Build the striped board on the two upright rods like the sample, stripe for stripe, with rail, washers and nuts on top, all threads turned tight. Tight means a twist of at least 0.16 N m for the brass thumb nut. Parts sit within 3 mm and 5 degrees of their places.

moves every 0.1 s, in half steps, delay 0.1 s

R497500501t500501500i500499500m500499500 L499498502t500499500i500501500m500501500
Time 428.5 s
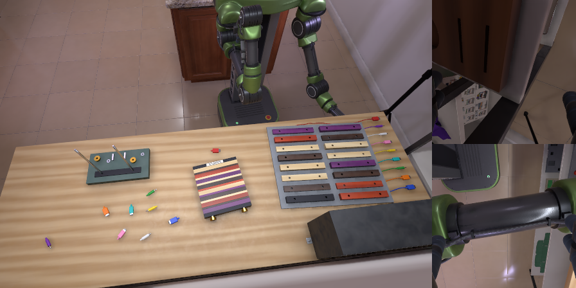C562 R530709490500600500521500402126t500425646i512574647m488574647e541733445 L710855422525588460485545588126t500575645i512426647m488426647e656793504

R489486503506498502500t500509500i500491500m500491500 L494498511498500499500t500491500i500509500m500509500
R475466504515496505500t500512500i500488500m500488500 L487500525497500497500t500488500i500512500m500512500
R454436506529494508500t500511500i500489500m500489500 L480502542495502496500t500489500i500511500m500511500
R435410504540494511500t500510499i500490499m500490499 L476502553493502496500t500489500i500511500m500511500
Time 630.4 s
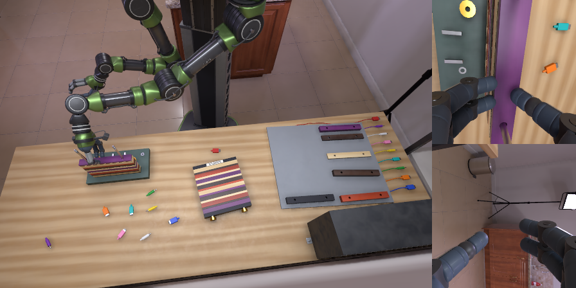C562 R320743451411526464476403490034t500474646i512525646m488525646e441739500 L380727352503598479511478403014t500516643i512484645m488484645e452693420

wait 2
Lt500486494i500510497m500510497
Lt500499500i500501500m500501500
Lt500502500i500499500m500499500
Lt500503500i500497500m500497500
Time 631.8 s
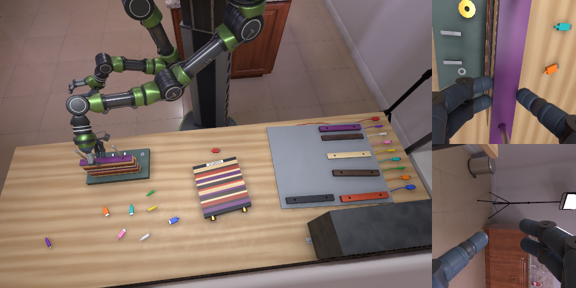C562 R320743451411526464476403490034t500474646i512525646m488525646e441739500 L380728352503598479511478403026t500522644i512480645m488480645e452693420

L502440501512500502500t500499500i500499500m500499500
L504416499518500504500t500501501i500497501m500497501
L504400499522500503500t500502501
L504396499522500503500t500503501i500497501m500497501
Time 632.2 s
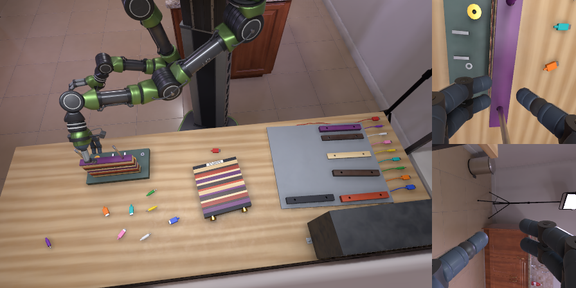C562 R320743451411526464476403490034t500474646i512525646m488525646e441739500 L380718352502599486512486402028t500523644i512478646m488478646e451689418

L504406499520500503500t500503501
L504424501516500503500
L504450501512500502500i500499500m500499500
L504472501i500499500
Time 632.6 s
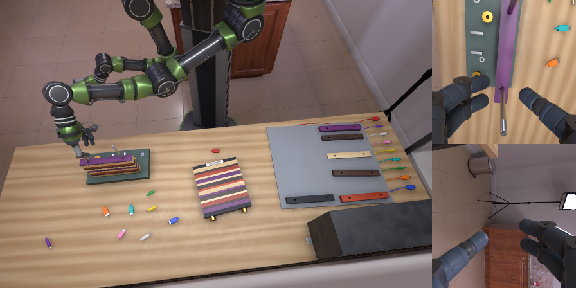C562 R320743451411526464476403490034t500474646i512525646m488525646e442739500 L380702352500600498512498401033t500526645i512476646m488476646e448676412

Lm500499500
hold
hold
L518488485485500493500
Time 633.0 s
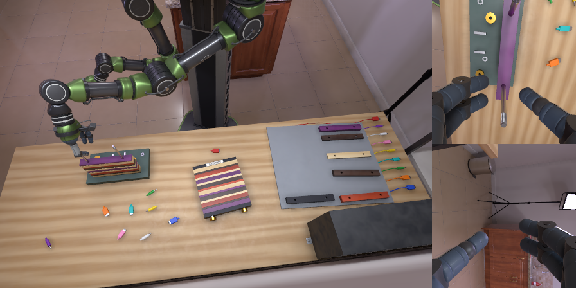C562 R320743451411526464476403490034t500474646i512525646m488525646e442739500 L380701352500600500512500401033t500526645i512475646m488475646e448675411

L534480463470498484500
L559478431449496475500
L580480407434494470500
L596480389424494468500
